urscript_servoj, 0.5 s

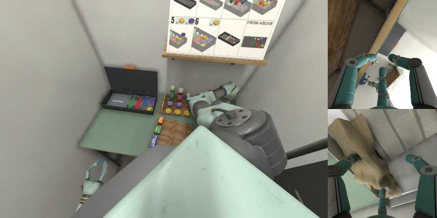R joints 42 29 103 69 -14 -106 41, 196 -693 835, 0 0 -100, -37 -93 0, 120, tips 0 -68 147, 57 33 147, -60 34 147. L joints -1 19 -22 64 -48 55 -91, 439 111 812, 66 -75 0, 66 58 49, 33, tips 0 25 147, 21 -12 147, -22 -12 147. Torso joints 512. Base. Head -42 52. Camera 80 -52 1539, 46 -41 -79, -67 -74 0
servoj([0.7416, 0.5054, 1.8016, 1.2118, -0.2486, -1.8501, 0.7138]) # right
rq_move(40) # right
set_thumb([0.000, -0.068, 0.147]) # right
set_index([0.057, 0.033, 0.147]) # right
set_middle([-0.060, 0.034, 0.147]) # right
servoj([-0.0094, 0.3298, -0.3868, 1.1104, -0.8398, 0.9676, -1.5861]) # left
rq_move(195) # left
set_thumb([0.000, 0.025, 0.147]) # left
set_index([0.021, -0.012, 0.147]) # left
set_middle([-0.022, -0.012, 0.147]) # left
set_torso([0.512])
set_base([0.000, 0.000, 0.0000])
set_head([-0.7329, 0.9077])

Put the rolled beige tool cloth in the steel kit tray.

servoj([0.7400, 0.5068, 1.8019, 1.2076, -0.2480, -1.8479, 0.7143]) # right
rq_move(96) # right
set_thumb([0.000, -0.056, 0.148]) # right
set_index([0.043, 0.026, 0.147]) # right
set_middle([-0.045, 0.026, 0.147]) # right
servoj([-0.0092, 0.3293, -0.3872, 1.1111, -0.8401, 0.9658, -1.5853]) # left
set_base([0.000, 0.000, -0.0003])
